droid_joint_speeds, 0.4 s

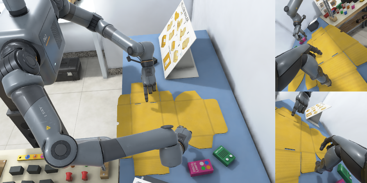R joints 27 56 -38 79 112 -44 -67, 596 -271 50, 14 23 -96, 51 82 27, 23, tips 17 19 117, 26 72 114, 6 44 72, -13 41 64. L joints 28 39 -50 104 68 -59 -37, 482 38 52, 0 -1 -100, -8 100 -1, 63, tips 17 8 123, 28 -99 125, 6 -44 75, -13 -40 67. Torso joints 760. Base. Camera 456 -792 932, -2 69 -72, 100 -5 -8

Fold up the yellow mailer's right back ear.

[-0.01, -0.10, 0.02, -0.16, 0.01, -0.04, -0.14, 0.61, 0.000, -0.019, -0.003, 0.002, 0.019, 0.004, 0.000, 0.000, 0.006, 0.000, 0.000, 0.007, 0.00, 0.00, 0.00, 0.00, 0.00, 0.00, 0.00, 0.35, 0.000, 0.000, 0.000, 0.000, 0.000, 0.000, 0.000, 0.000, 0.000, 0.000, 0.000, 0.000, 0.000, 0.000, 0.000, 0.000]
